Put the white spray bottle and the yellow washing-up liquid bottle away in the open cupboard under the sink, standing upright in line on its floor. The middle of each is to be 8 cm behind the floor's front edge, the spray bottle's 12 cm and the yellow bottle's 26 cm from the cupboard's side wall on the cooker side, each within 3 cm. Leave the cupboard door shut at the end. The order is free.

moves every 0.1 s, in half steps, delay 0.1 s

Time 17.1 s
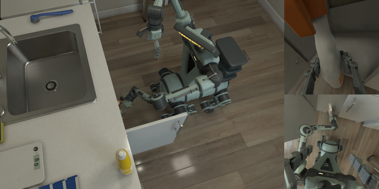C563 R513720438500600500471500596116e535682517 L449870395438545435428500569056e526783388

L465558429502494499500
L465548422500496500500
L466534416
L466520410
L468506411
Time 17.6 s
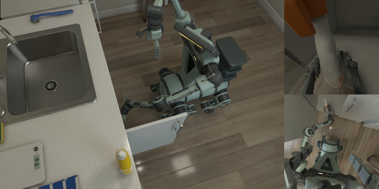C563 R513720438500600500471500596116e535682517 L440883375440545434426500567056e529793389

L472498416500502500500
L478502433
L483512451
L491520475500502500500
L496520491
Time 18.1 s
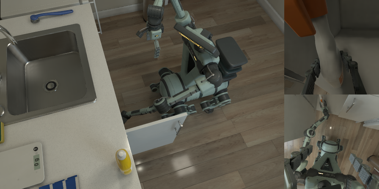C563 R513720438500600500471500596116e535682517 L435888356440546434426500568056e533802391

L498516499
L498510501
L498502501
L501500502
hold
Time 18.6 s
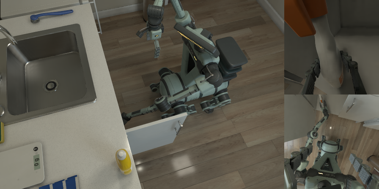C563 R513720438500600500471500596116e535682517 L434891355439545434427500568056e535807395

L501500502500500500500
hold
hold
L500496500
hold
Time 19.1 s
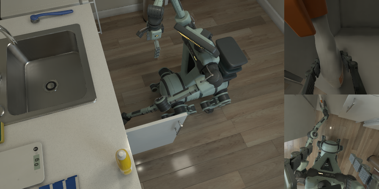C563 R513720438500600500471500596116e535682517 L434891355439545434427500568056e535807395

hold
L500496500
hold
hold
L500496500
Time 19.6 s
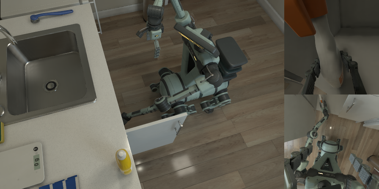C563 R513720438500600500471500596116e535682517 L434891356439545434427500568056e534806395

hold
hold
L500496500
hold
hold
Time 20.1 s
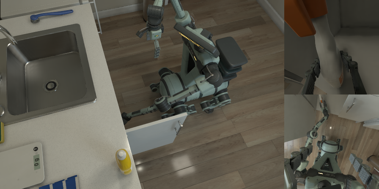C563 R513720438500600500471500596116e535682517 L434891356439545434427500568056e534806395

hold
L498500501500500500527
L498500499
L498502501
hold
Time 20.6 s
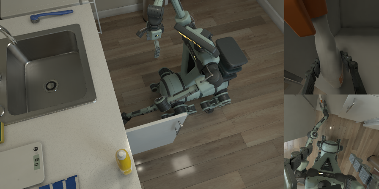C563 R513720438500600500471500596116e535682517 L434891355439545434426500568056e535807396

hold
hold
hold
hold
hold
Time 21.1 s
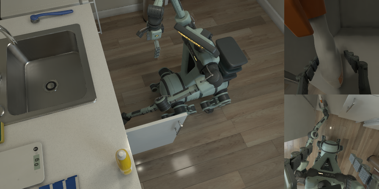C563 R513720438500600500471500596116e535682517 L434891355439545434427500568083e535807396

hold
hold
hold
L500502500
hold
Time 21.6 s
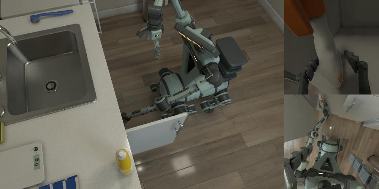C563 R513719438500600500471500596116e535682517 L434892355439545434427500568083e535808397

hold
hold
L506500509
L518500520500498500500
L534498535500494500500
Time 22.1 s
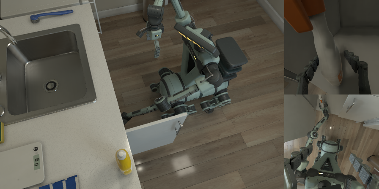C563 R513720438500600500471500596116e535682517 L436892358440545434426500567083e534805394

L546496550502492499500
L554496556501492498500
L555494560499492498500
L549484562500494500500
L540470560499496502500
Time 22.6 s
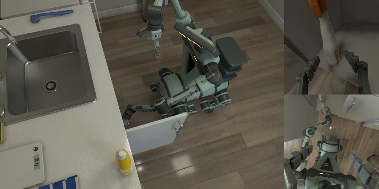C563 R513720438500600500471500596116e535682517 L449890372444546431422500563083e532798388

L530448558
L520430561497500503500
L516418562495502503500
L515418564493502504500
L515418564493502504500
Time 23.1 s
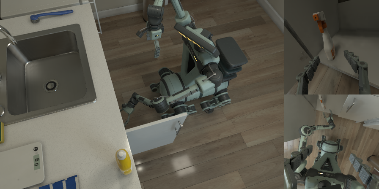C563 R513720438500600500471500596116e535682517 L457871391442542430423500564083e528784385

L517418564495502503500
L516416562495502503500
L516416562495502503500
L517412558495502505500
L519408549495504503500
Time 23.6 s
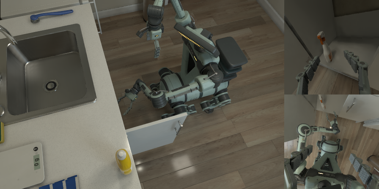C563 R513720438500600500471500596116e535682517 L462847408438537431425500566083e524771388

L518404539495506503500e492432508
Re500500500 L522400527497506503500e496416507
L523398517497506503500e505418488
L524398504498508501500e515434471
L523398492498508501500e525432454
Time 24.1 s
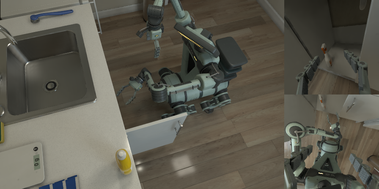C563 R513720438500600500471500596116e535682517 L468823414433534434430500571083e523754388

L522400482498510501500e533430452
L524404473500510500500
L524402465500510500500
L525404460499508498500
L523408455501508498500
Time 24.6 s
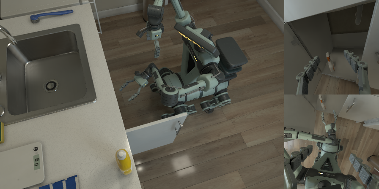C563 R513719438500600500471500596116e535682517 L475795407426534442438500578083e535734373

L524412450501508498500
L525416444501506498500
L524418440501504498500
L525420436501504498500
L523424432503504497500
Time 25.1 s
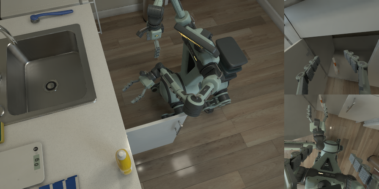C563 R513720438500600500471500596116e535682517 L482769390423538448444500583083e566720350

L522428428503502495500
L521432424503500495500
L523436422503498495500
L522438420503498495500
L520438420503498495500
